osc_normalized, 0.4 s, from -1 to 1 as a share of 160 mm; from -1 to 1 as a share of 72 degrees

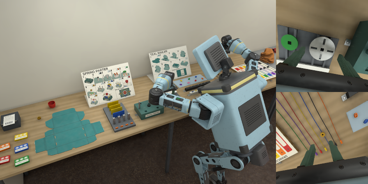R 533 -571 979, 0 0 -100, 48 88 0, 40. L 519 148 857, -1 1 -100, 21 98 1, 95. Base. Camera -563 1241 2002, 66 -48 -58, -59 -80 -1

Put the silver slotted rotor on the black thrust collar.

[0.000, 0.000, 0.000, 0.000, 0.000, 0.000, 0.28, -0.002, 0.007, -0.094, 0.000, 0.000, 0.000, -0.72, 0.000, 0.000, 0.000]
